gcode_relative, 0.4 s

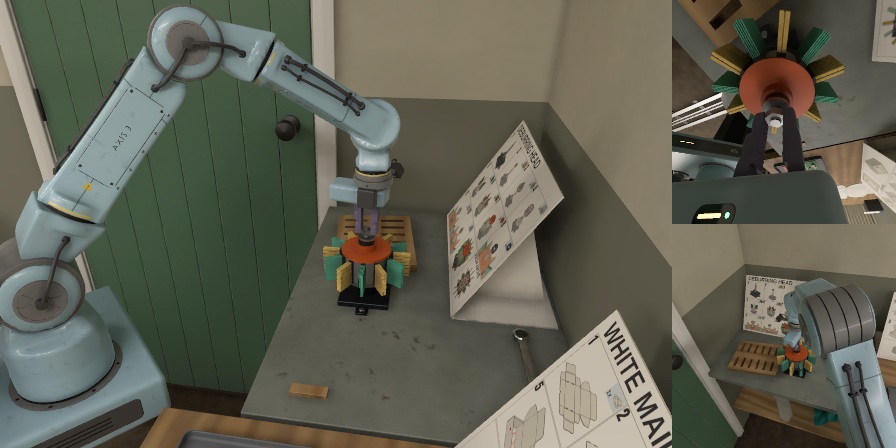R 599 -120 154, -1 0 -100, 55 -84 0, 18. Camera 63 -749 606, 52 71 -47, 81 -59 -1

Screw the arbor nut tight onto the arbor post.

G91 G1 X-7.4 Y-0.8 Z-0.3 A0.0 B0.0 C-50.1 S0.0
